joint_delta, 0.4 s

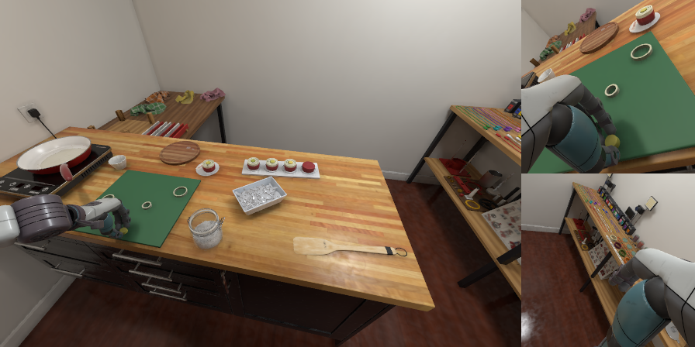R joints 125 102 -82 129 69 -102 65, 422 -584 1307, 0 0 -100, 69 -72 0, 119, tips 21 -14 152, 30 130 154, 6 130 155. L joints 91 104 -108 127 36 -42 65, 432 554 940, 1 1 -100, -96 -27 -1, 12, tips 21 -39 153, 30 -76 154, 6 -67 154. Torso joints 539. Base. Head 12 41. Camera 149 17 1525, 74 15 -66, 20 -98 0

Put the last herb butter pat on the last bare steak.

R499497499498499500501500t500500500 L533468562533583408464488t501497499i500502499m500500500 B500500500
